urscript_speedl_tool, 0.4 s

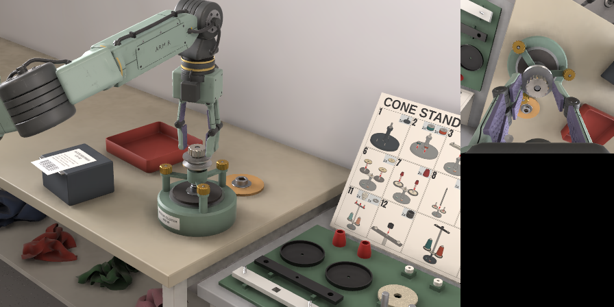R -51 603 1368, 0 100 0, -94 0 33, 48. Base. Camera 1571, 1 42 91, 100 -2 0

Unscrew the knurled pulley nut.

speedl(in_tool([0.000, 0.000, 0.007, 0.00, 0.00, 0.00]), a=5)
rq_move(203)
set_base([0.000, 0.000, 0.000])
